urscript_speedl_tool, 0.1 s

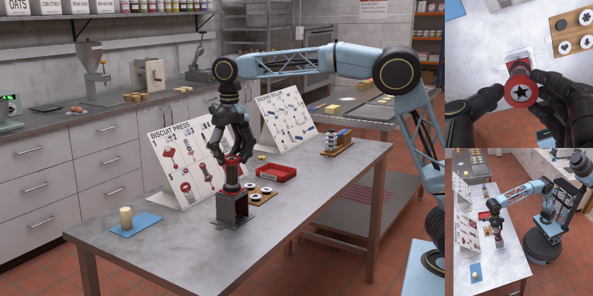R 12 436 1273, -1 100 0, 82 0 57, 52, tips 0 -35 175, 30 26 176, 0 40 178, -30 28 177. Base. Camera 661, -1 30 95, 100 3 0

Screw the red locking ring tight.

speedl(in_tool([0.000, 0.000, 0.000, 0.00, 0.00, 0.00]), a=5)
rq_move(194)
set_thumb([0.000, 0.000, 0.000])
set_index([0.000, 0.000, 0.000])
set_middle([0.000, 0.000, 0.000])
set_ring([0.000, 0.000, 0.000])
set_base([0.000, 0.000, 0.00])
